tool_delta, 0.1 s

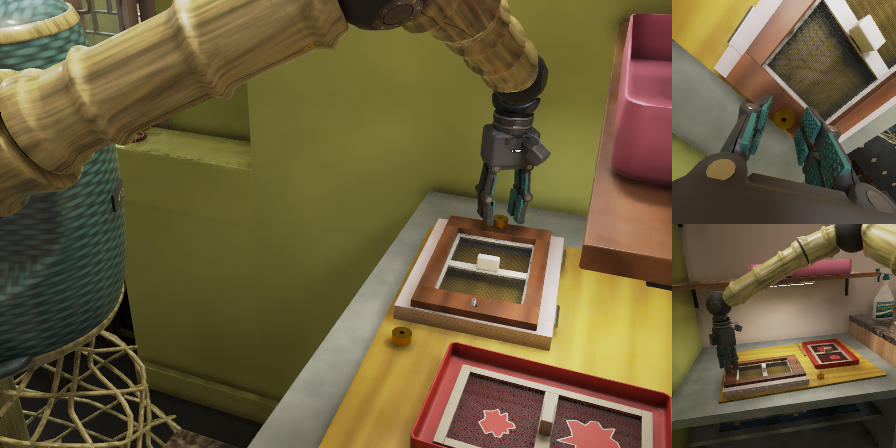R 287 485 1021, 0 100 0, -99 0 -13, 42. Camera 564, 0 45 89, 100 0 0

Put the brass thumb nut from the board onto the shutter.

R514513482500500481500
